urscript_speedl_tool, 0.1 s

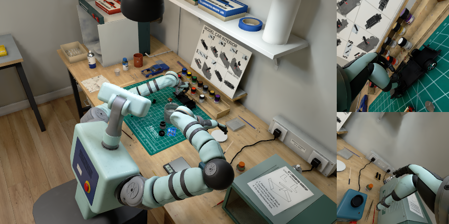R 214 826 804, 31 95 7, 92 -32 22, 81, tips 13 -10 103, 18 89 104, 3 90 105. L 127 1047 1380, 0 98 21, -82 12 -56, 4, tips 15 -27 91, 16 -48 92, 5 -38 52. Base. Camera 1889, 2 66 75, 100 -3 0

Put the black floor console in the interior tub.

speedl(in_tool([-0.003, 0.001, 0.001, 0.00, 0.00, 0.00]), a=5) # right
rq_move(0) # right
set_thumb([0.000, 0.000, 0.000]) # right
set_index([0.000, 0.000, 0.000]) # right
set_middle([0.000, 0.000, 0.000]) # right
speedl(in_tool([0.005, -0.021, 0.033, -0.24, -0.08, 0.07]), a=5) # left
rq_move(255) # left
set_thumb([0.000, 0.000, 0.000]) # left
set_index([0.000, 0.000, 0.000]) # left
set_middle([0.000, 0.000, 0.000]) # left
set_base([0.000, 0.000, 0.00])
